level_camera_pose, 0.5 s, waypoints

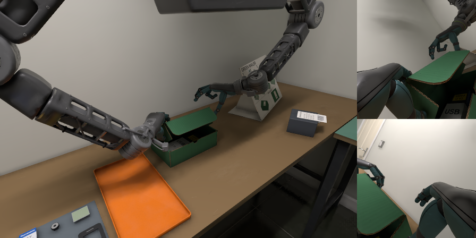R 105 344 781, -55 83 6, -77 -54 33, 85, tips 15 -4 125, 24 97 126, 7 96 126, -10 40 66. L -68 388 662, 20 74 64, -14 67 -73, 47, tips 14 -16 124, 24 -81 126, 6 -75 125, -10 -41 65. Base. Camera 513, -2 46 89, 100 4 0
R526586445445583506423446533085t500500500i500500500m500500500r500500500 L483597415520574564486567427047t500500500i500500500m500500500r500500500 B500500500

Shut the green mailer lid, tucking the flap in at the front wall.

R524574440470595503421473555088i500502500m500502500 L483597415520574564486566427044t501499500i500504500m500501500r500500499
